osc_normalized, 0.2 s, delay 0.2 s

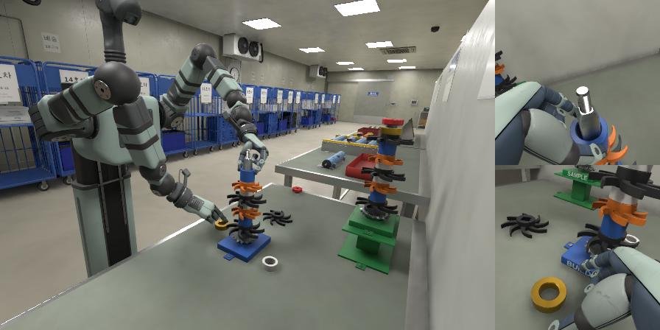R 439 20 52, -1 62 -78, 100 -1 -2, 60, tips 13 -10 103, 13 88 104, 5 36 62, -8 34 55. L 572 6 242, -1 -62 -79, -100 0 1, 25, tips 14 -12 105, 13 -60 105, 5 -38 52, -8 -36 47. Base. Camera 858 -573 437, -43 86 -27, 89 46 4

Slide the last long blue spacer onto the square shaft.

[0.000, 0.000, 0.000, 0.000, 0.000, 0.000, -0.50, 0.000, 0.000, 0.000, 0.000, 0.000, 0.000, 0.000, 0.000, 0.000, 0.000, 0.000, 0.000, 0.001, 0.068, 0.014, 0.000, 0.000, 0.000, 0.34, 0.004, 0.008, 0.000, 0.000, -0.007, 0.000, 0.000, 0.000, 0.000, 0.000, 0.000, 0.000, 0.000, 0.000, 0.000]
